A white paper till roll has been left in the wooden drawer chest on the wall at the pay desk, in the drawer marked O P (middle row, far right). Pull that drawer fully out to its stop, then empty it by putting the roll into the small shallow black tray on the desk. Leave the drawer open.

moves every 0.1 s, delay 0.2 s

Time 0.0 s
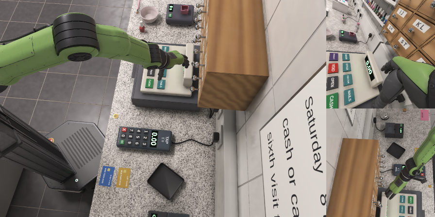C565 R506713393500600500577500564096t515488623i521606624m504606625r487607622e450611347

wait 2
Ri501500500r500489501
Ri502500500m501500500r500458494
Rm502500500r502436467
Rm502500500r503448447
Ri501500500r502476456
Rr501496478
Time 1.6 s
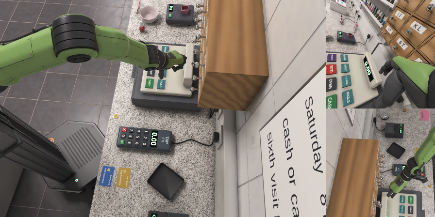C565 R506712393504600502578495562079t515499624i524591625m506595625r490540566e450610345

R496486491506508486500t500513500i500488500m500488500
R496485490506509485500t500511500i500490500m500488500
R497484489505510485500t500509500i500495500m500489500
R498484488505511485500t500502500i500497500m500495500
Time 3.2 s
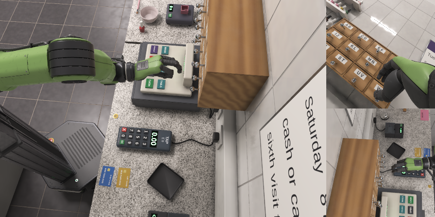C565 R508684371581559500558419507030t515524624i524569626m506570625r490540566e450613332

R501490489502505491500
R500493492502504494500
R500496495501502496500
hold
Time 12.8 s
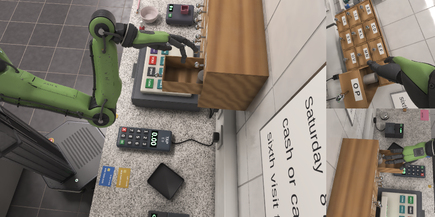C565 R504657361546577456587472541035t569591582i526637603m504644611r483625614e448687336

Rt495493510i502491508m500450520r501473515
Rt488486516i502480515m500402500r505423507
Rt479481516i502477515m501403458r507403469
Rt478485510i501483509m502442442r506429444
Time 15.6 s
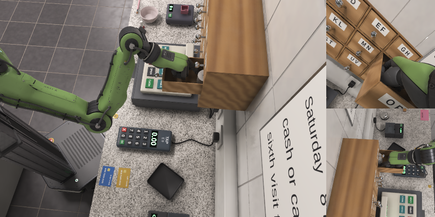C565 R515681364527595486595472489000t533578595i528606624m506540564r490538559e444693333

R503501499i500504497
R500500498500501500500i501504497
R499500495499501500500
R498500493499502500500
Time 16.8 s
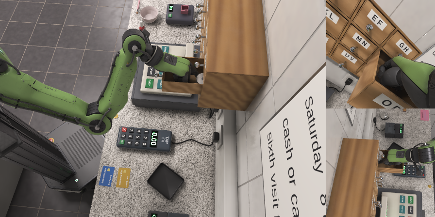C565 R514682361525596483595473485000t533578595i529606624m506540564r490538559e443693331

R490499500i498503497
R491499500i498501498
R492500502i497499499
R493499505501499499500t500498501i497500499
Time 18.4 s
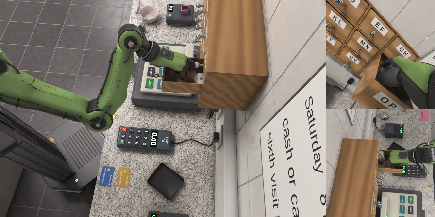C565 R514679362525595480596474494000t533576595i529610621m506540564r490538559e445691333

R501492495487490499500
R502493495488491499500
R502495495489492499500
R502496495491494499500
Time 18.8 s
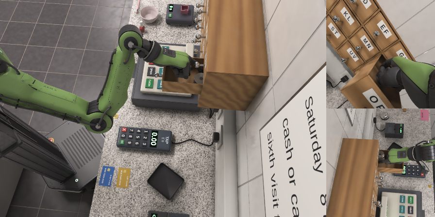C565 R515675359530589466595473513000t533578595i529610621m506540564r490538559e445690332

R502497496492495499500
R501498497494496500500
R500498497495498500500
R500499495
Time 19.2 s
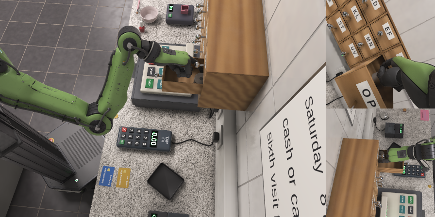C565 R516674357534584458594474524000t533578595i529610621m506540564r490538559e445690330

R499500494498501500500
R495500496
R492499499
R490499500
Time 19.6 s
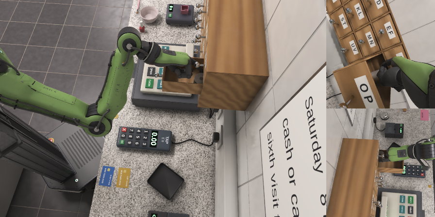C565 R516673354534582455593476526000t533578595i529611621m506540564r490538559e445690328

R489499500i499498501
R489499500
R490499500
R490499499i498498500
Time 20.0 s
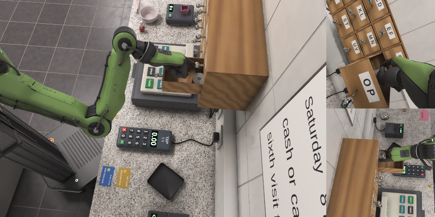C565 R512673355534582454593476526000t533578595i530611621m506540564r490538559e444690328

R491499499
R493500502
R495499505501499500500
Rt500497502i498498501
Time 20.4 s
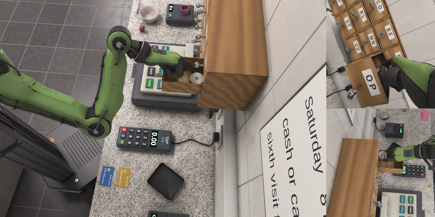C565 R509673355534582454594476526000t533580593i530610621m506540564r490538559e444691327

Ri500500501
Rt500497502i501501500
hold
Rt501498502
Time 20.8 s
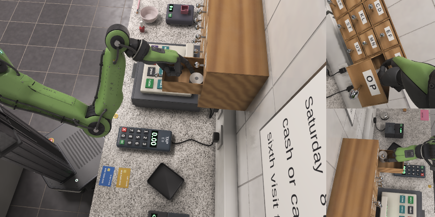C565 R508672356534583455593476526000t532578594i528609622m506540564r490538559e444691329

R505500501499498501500
R509497503497497501500
R510496502494495501500
R508496500491493501500t500501499
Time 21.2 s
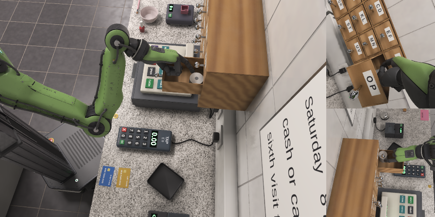C565 R508672356534583455593477527000t533577595i529610621m506540564r490538559e444691329

R507495498489492501500
R506495497488491502500
R506496497486491502500t500501499
R506496497486491502500
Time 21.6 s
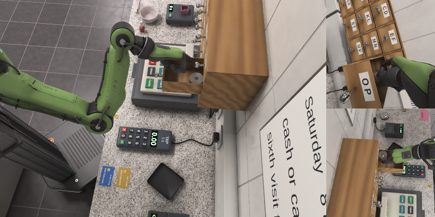C565 R512670356537578449591482538000t533577595i529610621m506540564r490538559e446690331

R506497496486491502500
R505497496485491502500
R504496496485491502500
R504496497486491502500
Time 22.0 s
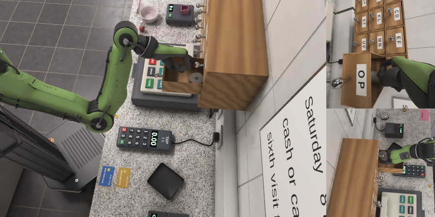C565 R515668354542568439585495552000t533578595i529610621m506540564r490538559e446689332

R504497497488492502500
R504498497489493501500
R504498497491494501500
R503498498492495501500
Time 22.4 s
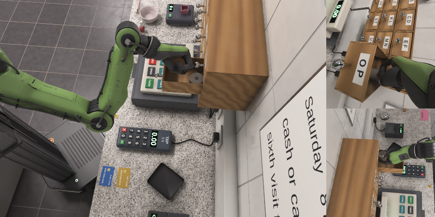C565 R517666352549554432577510563000t533578595i529610621m506540564r490538559e446688332

R502498499494496501500
R501499499495497501500
R500499496497499500500
R498499494498501500500
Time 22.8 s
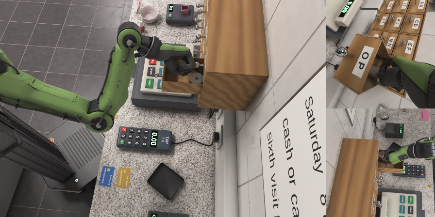C565 R519665351553548430573518566000t533578595i529610621m506540564r490538559e446688332

R495499496
R493500500
R491500502
R491500502
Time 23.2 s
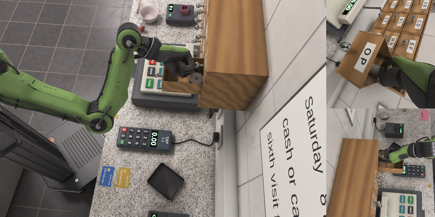C565 R518665350553546428572521566000t533578595i529612621m506540564r490538559e446688331

R491500501i500497501
R491500501
R491500501500500500500
R492500500i499496502
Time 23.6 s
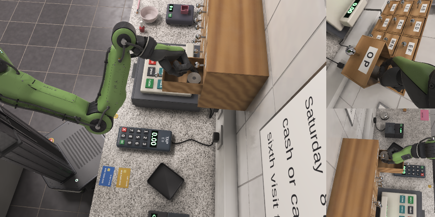C565 R514665351553546428572520566000t533578595i529612621m506540564r490538559e446689330

R492500500
R491500500
R491500499
R491500499
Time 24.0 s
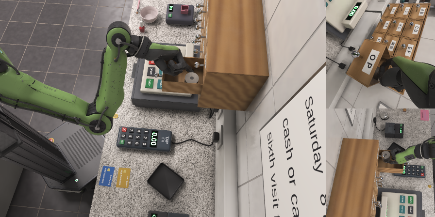C565 R511665351553546429572520566000t533578595i529611621m506540564r490538559e445690330

R491500498
R492500499
R496500501
R499500504501499500500
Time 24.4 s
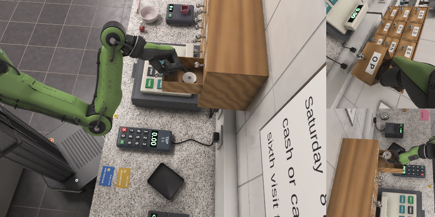C565 R507665352553546428572520566000t533578595i529610621m506540564r490538559e445690329

R501499505503500500500
R501498504504501500500i500501499
R501497502504502499500i500502499
R500497502504502499500
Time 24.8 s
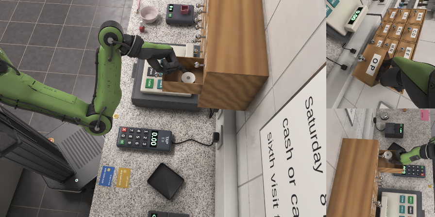C565 R506664353553548430572518567000t533578595i528608622m506540564r490538559e445691331

R500496502505502498500
R501496503506503498500
R501495504507503498500
R501495504508503498500
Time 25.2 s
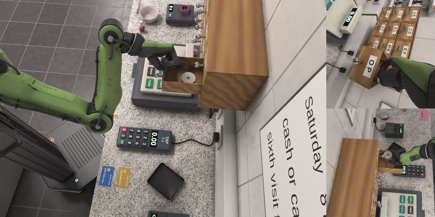C565 R507663354552551432574512566000t533578595i528609622m506540564r490538559e446690332

R501494505509504498500
R502493505510504498500
R502493505512505497500
R502492506513506497500
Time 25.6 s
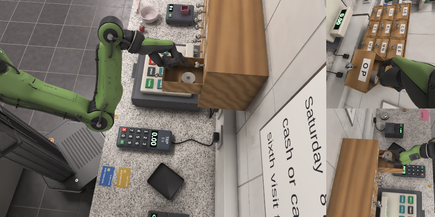C565 R507661356550558436578502563000t533578595i528609621m506540564r490538559e447688334

R502491506514506497500
R502491506513505497500
R501493505512505497500
R501494504510504497500
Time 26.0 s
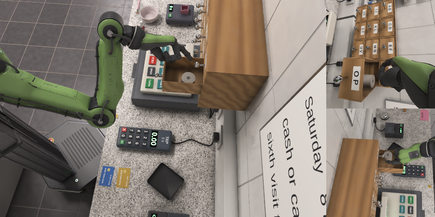C565 R508658359547568444583487555000t533578595i528609621m506540564r490538559e448686336

R501495503507503498500
R501496502505502499500
hold
R500500501
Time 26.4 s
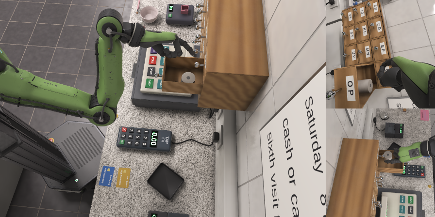C565 R509656360547573451585478549000t533578595i528609621m506540564r490538559e449685337

hold
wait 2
Rt499494508m500499504
Rt497472524i498499502m500499522r500500501
Rt491444531i496497502m500526552r500501503
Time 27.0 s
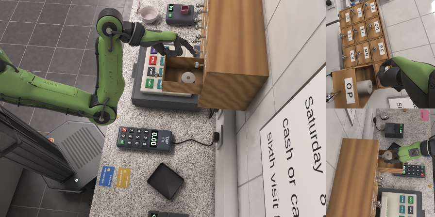C565 R509656361547574452585477547000t533578595i528609621m506540564r490538559e449685337

Rt487422521i496496502m500559555r500501504
Rt486441508m501558537r500501504
Rt490460497m501540510r500502504
Rt494483496m501520500
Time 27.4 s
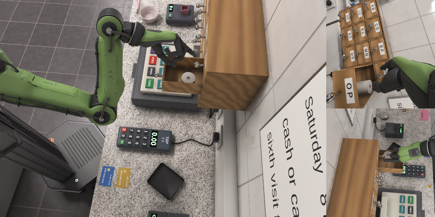C565 R509656361547574452585477547060t523514627i524603625m505575622r490538562e449685337

Ri500504499
Rm500506500
hold
Rt500508501i500495501m500496500
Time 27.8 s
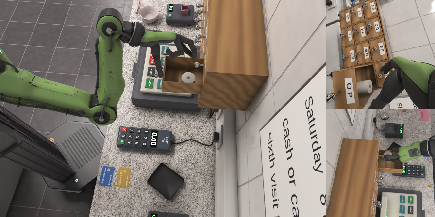C565 R509656361547574452585477547096t515489623i524602625m506605625r490540566e449685337

Rt500516501i500486501m500488500
R500500501t500515501i500486501
R500501503t500512500i500490500m500488500
R501502504501499500500t500511500i500490500m500488500
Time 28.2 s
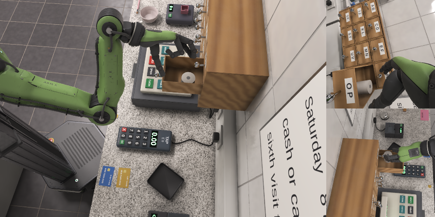C565 R509656361547574452585477547083t515499624i524595626m506599625r490540566e449685337

R501503504t500507500i500490500m500488500
R501503505501499500500t500505500i500501500m500499500
R501504505t501516498i499496499m500495499r500500499
R502505505501499500500t500503500i500498500m500498500r500500501
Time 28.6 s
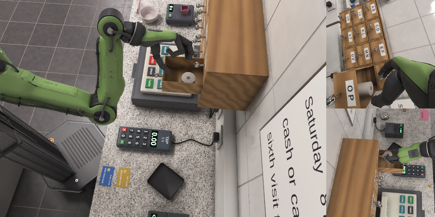C565 R509657362547574453585477548058t515511624i524583626m506584625r490540566e449686338

R502505506501499499500t501513499i499490499m500490499r500500499
R503505506501499499500t499493501i500499500m500498500r500500501
R503506505501499500500
R504506503
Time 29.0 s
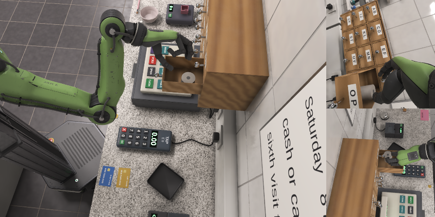C565 R510659364549575455584475549043t516521624i523578625m506579625r490540565e448687338

R504507502
R504508501501500500500
R503508500501501500500
R503507499
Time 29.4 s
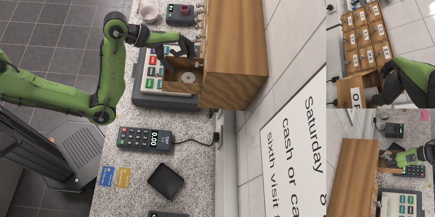C565 R512662366549575456583475549053t515513625i523581625m506581625r490540566e447689338

R503506499500501500500
R502505498500501500500
hold
hold
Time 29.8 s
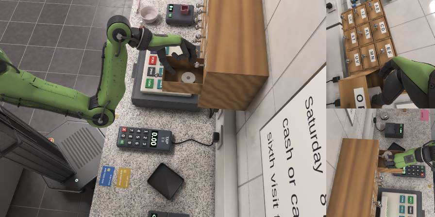C565 R513665365548576456584475548053t514513625i523581625m506581625r490540566e446690337

hold
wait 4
R502504499500501500500i500499500
R504508496
R506513493500503500500
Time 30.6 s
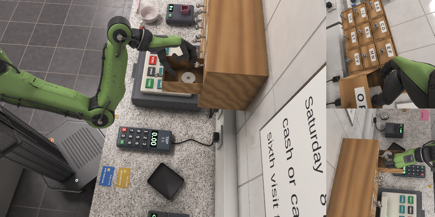C565 R514666365548576455584475547053t514513625i523581625m506581625r490540566e446691336

R506515490501504500500
R505515490501504500500
R503513492501503500500
R502510494501503501500t501500500
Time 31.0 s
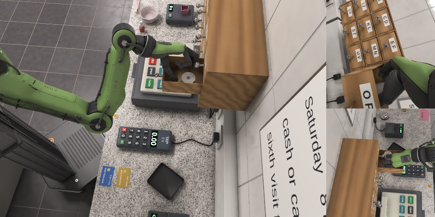C565 R516671361546576454586474544053t514513625i523580625m506581625r490540566e444692333

R502509495501503501500
R501506495501502501500
R501504496501502500500t501504500i500496500m500496500
R501503497t500505500i500495500
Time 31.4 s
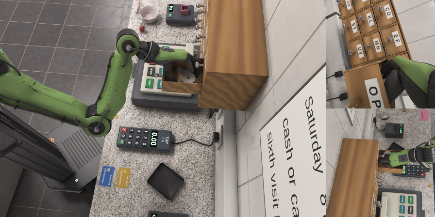C565 R517675359543578453589475539052t515513625i523580625m506581625r490540566e443693330

R501503498500501500500m500495500
Rt500505500i500495500m500496500
Rt500504500i500495500m500499500
Rt500499500i500495500m500501500
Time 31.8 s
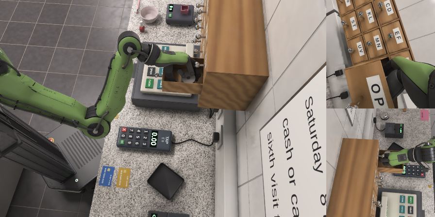C565 R517677358541578453589475537043t515518625i523575625m506577625r490540566e443693328

R499499500i500495500
R499498501500500501500t500503499i500499500m500498500
R498496502t501510498i500497499m500496499r500500498
R497494504t501515498i499495499m500493499r500500497
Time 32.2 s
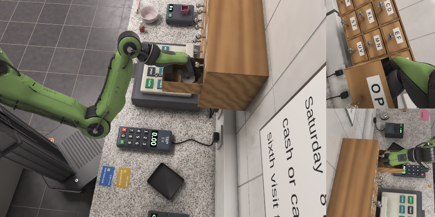C565 R517676358541578453589475538042t515517625i524571626m506577625r490540566e443693328

R496493505500499501500t501515497i499493498m500493498
R495492507500499501500i499492498r500500497
R494491508501499501500m500492498r500500497
R493488508501499501500
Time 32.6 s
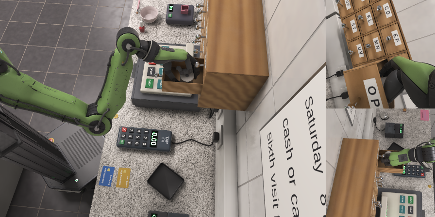C565 R516674359540579454589477538038t515521624i523571625m506576625r490540563e444692331

R491484508501499500500r500500497
R489480506503500498500
R489478502504501497500t500515498m500493499r500501497
R492476498504502496500
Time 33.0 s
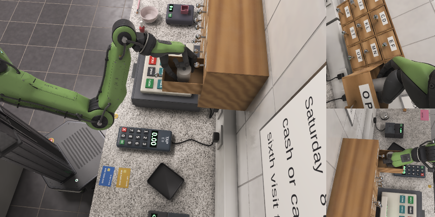C565 R513669363541580456589477539037t515520624i523570625m506575625r490540560e446691335

R494476495504503496500
R496479495504503496500r500501498
R497485496503502497500
R498492498
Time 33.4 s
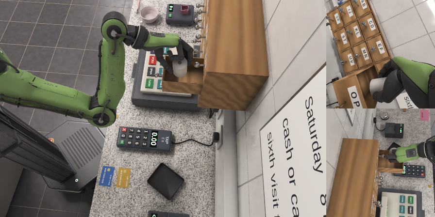C565 R510659362544581460589469535037t515520625i523570625m506575625r490541558e448687336

hold
R500500499
hold
hold
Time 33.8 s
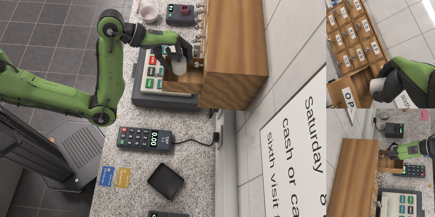C565 R510656361545580461588467533037t515520625i523570625m506575625r490542556e449685336

hold
R500498494499501499500
R501497487498503497500
R502498477496505496500
R504500469494506495500
